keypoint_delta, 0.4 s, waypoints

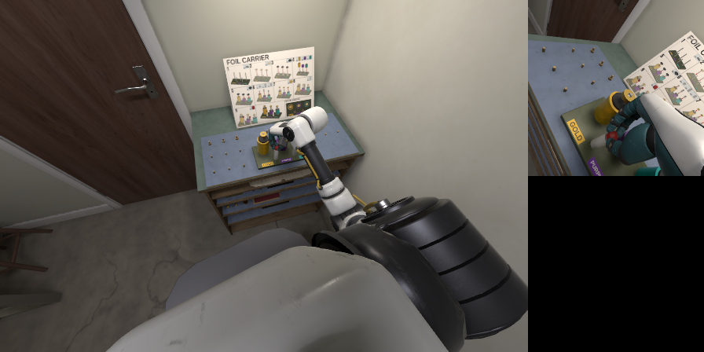R 53 567 479, -2 100 1, -71 -2 71, 6, tips 14 36 124, 23 57 125, 5 58 125, -10 43 56, -22 42 51. Base. Camera 672, 0 86 52, 100 0 0

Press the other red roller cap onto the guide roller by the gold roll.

R500487499503501498496501504t500498500i500502500m500502500r500500500l500500500 B500500500
